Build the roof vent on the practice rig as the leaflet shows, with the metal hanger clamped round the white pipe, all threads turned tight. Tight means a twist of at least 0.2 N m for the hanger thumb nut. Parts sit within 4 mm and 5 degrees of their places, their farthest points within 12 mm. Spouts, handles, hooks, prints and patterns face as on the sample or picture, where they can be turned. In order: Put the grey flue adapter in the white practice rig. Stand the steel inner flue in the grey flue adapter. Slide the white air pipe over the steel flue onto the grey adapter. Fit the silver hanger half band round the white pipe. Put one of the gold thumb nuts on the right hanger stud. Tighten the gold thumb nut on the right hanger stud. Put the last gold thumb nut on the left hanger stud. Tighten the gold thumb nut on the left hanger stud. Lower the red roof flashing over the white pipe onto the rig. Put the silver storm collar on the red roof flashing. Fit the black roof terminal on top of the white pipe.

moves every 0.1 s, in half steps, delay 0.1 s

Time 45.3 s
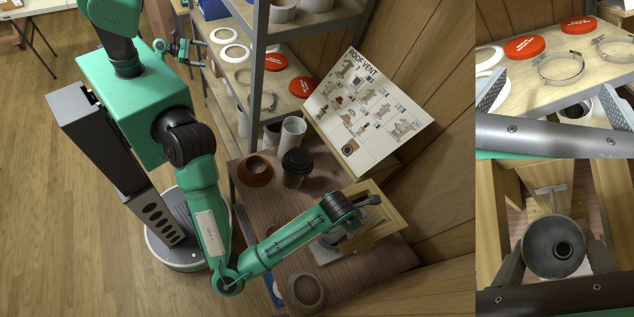C557 R593702320552583520536500407063e491700276 L457682522597524504497531405110e379730454

R496526500
R496514500
hold
hold
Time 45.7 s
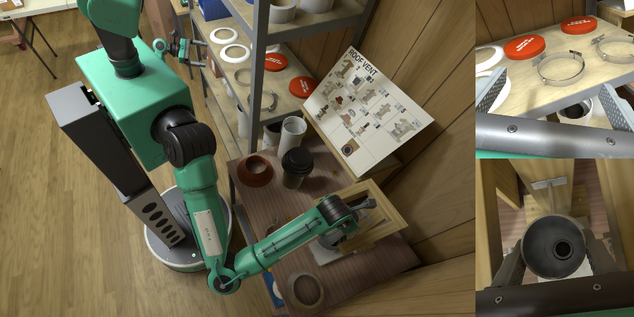C557 R593707320552583520536500407063e487703277 L457682522597524504497531405110e379730454

hold
R496512500
R496526500
R498526500
R498516500
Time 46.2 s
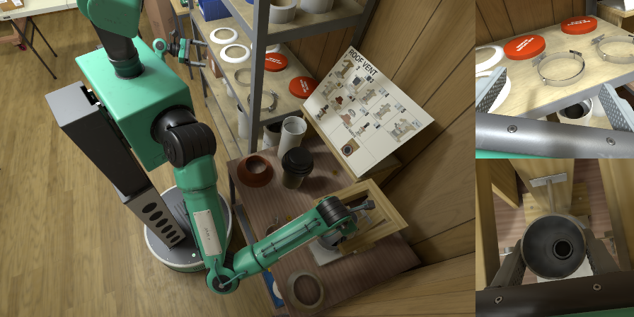C557 R593710320552583520536500407063e486704277 L457682522597524504497531405110e379730454

hold
hold
hold
R498500500500500500513
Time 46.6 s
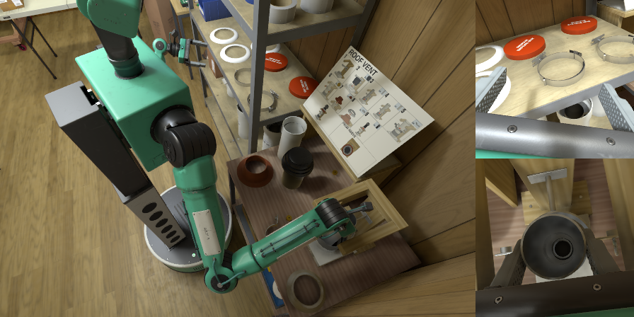C557 R593713320552583520536500407063e485704278 L457682522597524504497531405110e379730454

hold
hold
hold
R496494500
